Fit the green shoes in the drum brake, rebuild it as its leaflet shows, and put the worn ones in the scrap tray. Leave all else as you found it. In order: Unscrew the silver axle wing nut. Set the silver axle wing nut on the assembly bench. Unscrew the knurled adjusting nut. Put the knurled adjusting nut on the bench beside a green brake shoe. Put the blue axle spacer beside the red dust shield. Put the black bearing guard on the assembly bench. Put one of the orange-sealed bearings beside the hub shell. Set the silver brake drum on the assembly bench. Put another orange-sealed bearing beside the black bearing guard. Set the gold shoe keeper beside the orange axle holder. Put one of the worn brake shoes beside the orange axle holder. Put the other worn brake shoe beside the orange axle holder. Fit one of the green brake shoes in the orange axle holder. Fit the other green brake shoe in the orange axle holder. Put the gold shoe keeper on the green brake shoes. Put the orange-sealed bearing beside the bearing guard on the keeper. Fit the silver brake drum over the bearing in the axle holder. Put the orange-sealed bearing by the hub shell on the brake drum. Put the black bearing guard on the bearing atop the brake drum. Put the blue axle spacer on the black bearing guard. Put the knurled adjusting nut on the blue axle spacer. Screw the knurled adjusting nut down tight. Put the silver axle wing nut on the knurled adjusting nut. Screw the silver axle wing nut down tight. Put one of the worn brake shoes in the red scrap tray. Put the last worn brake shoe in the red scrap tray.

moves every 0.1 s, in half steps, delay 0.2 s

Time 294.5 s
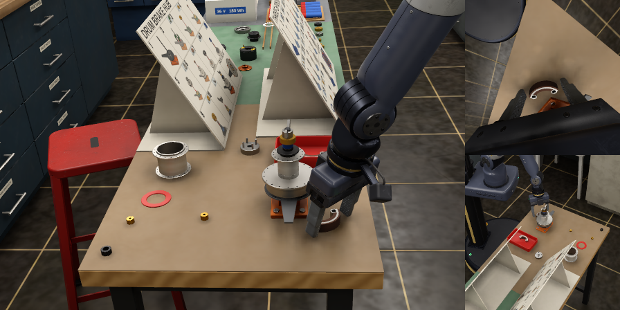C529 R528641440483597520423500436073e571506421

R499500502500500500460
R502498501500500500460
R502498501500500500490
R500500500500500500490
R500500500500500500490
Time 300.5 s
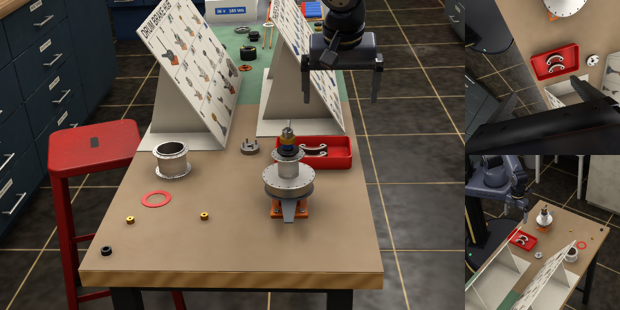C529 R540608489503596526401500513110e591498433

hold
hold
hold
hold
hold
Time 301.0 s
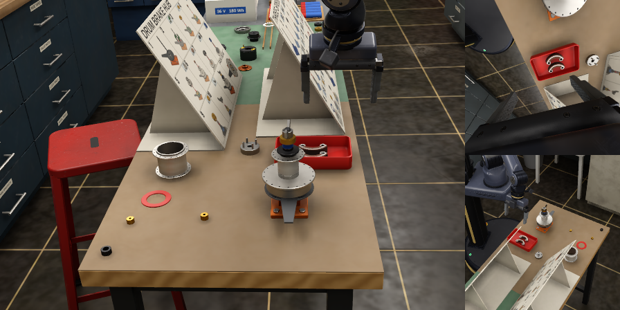C529 R540608489503597526401500513110e591498433

done
